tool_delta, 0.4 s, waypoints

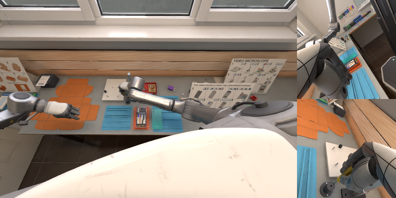R -175 709 449, -7 100 3, -82 -8 56, 4, tips 17 42 133, 26 62 135, 7 62 134, -11 36 73. L -407 597 217, 30 95 0, -95 30 0, 0, tips 23 -48 87, 19 -50 134, 6 -47 80, -11 -44 71. Base. Head -18 60. Camera 837, 0 87 50, 100 0 0

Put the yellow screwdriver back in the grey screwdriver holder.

R499500504500500500496t503518493i498490497m500490495r500500500 L500500500t500500500i499499500m500500500r500500500 B500500500 E501500
